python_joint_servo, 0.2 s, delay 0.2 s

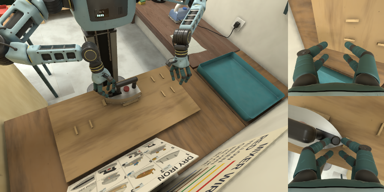R joints 59 58 -83 135 -133 77 -31, 386 -139 885, 33 12 -94, 34 -94 0, 24, tips 19 -20 131, 19 20 131, -19 15 129, -19 -15 129. L joints 89 63 -100 119 -119 67 -116, 503 230 935, 43 0 -91, -91 0 -43, 40, tips 19 28 131, 19 -28 131, -19 -28 131, -19 28 131. Torso joints 711. Base. Camera 803 -249 1507, -42 36 -83, 49 86 13
right.servo_j([1.031, 1.019, -1.446, 2.365, -2.313, 1.340, -0.536])
right.gripper.move(0.024)
right.move_thumb(0.019, -0.020, 0.131)
right.move_index(0.019, 0.020, 0.131)
right.move_middle(-0.019, 0.015, 0.129)
right.move_ring(-0.019, -0.015, 0.129)
left.servo_j([1.546, 1.092, -1.752, 2.079, -2.078, 1.175, -2.028])
left.gripper.move(0.040)
left.move_thumb(0.019, 0.028, 0.131)
left.move_index(0.019, -0.028, 0.131)
left.move_middle(-0.019, -0.028, 0.131)
left.move_ring(-0.019, 0.028, 0.131)
torso.move(0.711)
base.move(0.000, 0.000, 0.000)

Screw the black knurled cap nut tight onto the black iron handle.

right.servo_j([1.080, 1.119, -1.451, 2.293, -2.073, 1.144, -1.168])
right.gripper.move(0.025)
right.move_thumb(0.018, -0.021, 0.131)
right.move_middle(-0.019, 0.021, 0.131)
right.move_ring(-0.019, -0.021, 0.131)
